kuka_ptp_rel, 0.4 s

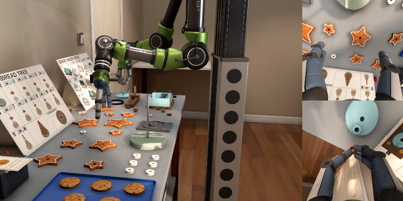R joints 34 15 74 -34 -104 -66, 422 -520 932, 5 0 -100, 88 48 5, 2, tips 0 -9 145, 12 10 146, -12 11 146. L joints 3 -8 109 -40 -94 -102, 413 310 985, 0 0 -100, 5 100 0, 126, tips 0 75 145, 12 -74 147, -12 -74 147. Torso joints 816. Base. Camera 211 1406 1302, 2 -97 -25, -100 -2 1

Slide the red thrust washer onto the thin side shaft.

R: PTP_REL {A1 -1.11, A2 -3.02, A3 5.78, A4 -3.24, A5 8.13, A6 -16.92}
R: GRIP(0.0)
L: PTP_REL {A1 -0.02, A2 -0.17, A3 0.16, A4 0.00, A5 0.02, A6 0.04}
